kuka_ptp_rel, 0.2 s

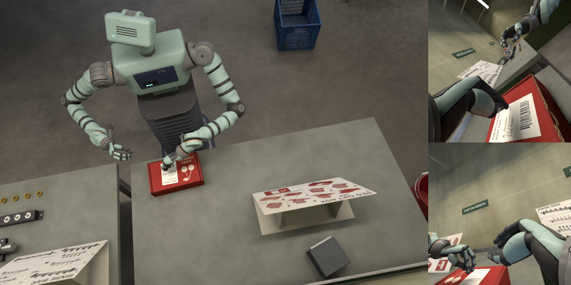R joints -12 55 -8 131 12 8 86, 393 -205 979, 37 90 -24, 83 -20 52, 16, tips 13 25 105, 17 54 105, 4 54 105. L joints 47 28 -42 104 74 -55 4, 473 -57 905, 15 -39 -91, -32 85 -42, 0, tips 9 -41 101, 17 -35 103, 7 -45 107. Torso joints 234. Base. Camera 987 169 2096, -44 1 -90, 22 97 -9

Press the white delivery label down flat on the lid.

R: PTP_REL {A1 -0.11, A2 0.52, A3 0.26, A4 -0.12, A5 0.17, A6 0.32, A7 0.21}
R: GRIP(16.7)
L: PTP_REL {A1 -1.02, A2 0.50, A3 -0.21, A4 3.25, A5 -1.91, A6 -1.09, A7 3.06}
L: SET_thumb({thumb_x -1.7, thumb_y 13.7, thumb_z 6.4})
L: SET_index({index_x 1.5, index_y -9.8, index_z 4.9})
L: SET_middle({middle_x -0.6, middle_y -5.6, middle_z 3.6})
